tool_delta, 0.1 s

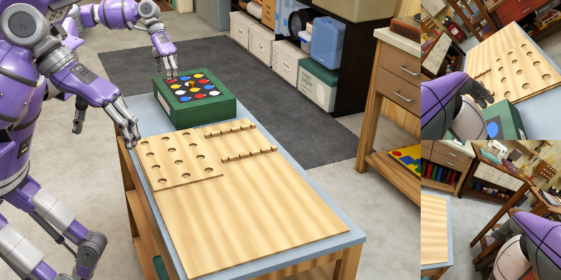R -201 417 700, 0 100 0, 96 0 -29, 96, tips 15 -12 123, 21 106 124, 4 106 125, -13 107 122. L -176 636 1472, 2 100 2, -55 -1 83, 70, tips 15 -4 124, 24 -89 125, 6 -89 126, -10 -40 66. Base. Camera 825, -1 53 85, 100 2 0

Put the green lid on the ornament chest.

R500500500 L528493496501501500501t500500500i500500500m500500500r500500499
